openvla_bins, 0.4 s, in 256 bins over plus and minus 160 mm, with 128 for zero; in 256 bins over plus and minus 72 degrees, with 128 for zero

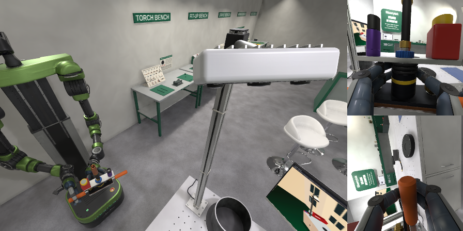R -548 493 822, 60 73 -32, -27 57 78, 0, tips 0 2 139, 12 2 143, -12 1 143. L -447 402 868, 66 45 -60, -75 39 -53, 39, tips 0 27 144, 12 -32 147, -12 -28 147. Base. Camera 1866, 1 -81 -59

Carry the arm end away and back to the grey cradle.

128 128 128 128 128 128 0 128 128 128 128 128 128 128 128 128 128 128 128 128 128 128 49 128 128 128 128 128 128 128 128 128 141 130 128
